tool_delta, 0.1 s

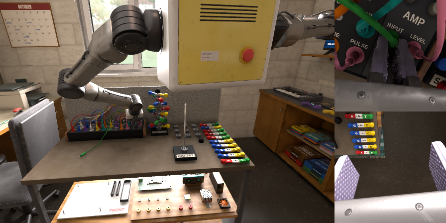R 445 57 1025, 0 100 0, 97 0 25, 94. L -212 444 983, -17 87 46, 94 1 34, 10. Camera 528, 0 36 93, 100 1 0

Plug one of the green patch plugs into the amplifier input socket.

R500500500500500500500 L491498508501497501490
